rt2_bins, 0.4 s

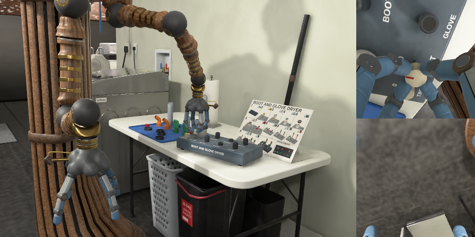R 301 -601 91, 0 0 -100, 42 91 0, 195, tips 0 -110 179, 109 0 179, 0 109 179, -109 0 179. L 511 291 125, -1 0 -100, 48 -88 -1, 25, tips 0 22 176, 22 0 176, 0 -22 176, -22 0 176. Base. Camera 719 -1440 547, -17 96 -20, 98 18 2

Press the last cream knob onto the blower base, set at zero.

0 128 128 128 128 128 128 0 128 128 128 128 128 128 128 128 128 128 128 128 128 127 122 129 127 128 242 128 128 128 128 128 128 128 128 128 128 128 128 128 128 128
